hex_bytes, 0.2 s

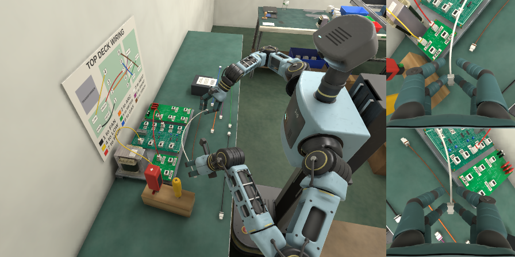R 60 702 786, -57 79 -23, -64 -25 72, 18, tips 18 -17 131, 19 17 131, -19 12 131, -19 -12 131. L -1 704 451, -50 79 35, 82 30 49, 18, tips 19 17 131, 19 -17 132, -19 -11 131, -19 13 130. Base. Camera 822, 0 73 68, 100 0 0

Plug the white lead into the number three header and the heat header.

8F88A18946989999D4D6F8008008008008008008008008008008008008DB75488299F9855FED81800800800800800800800800800800800800800800800
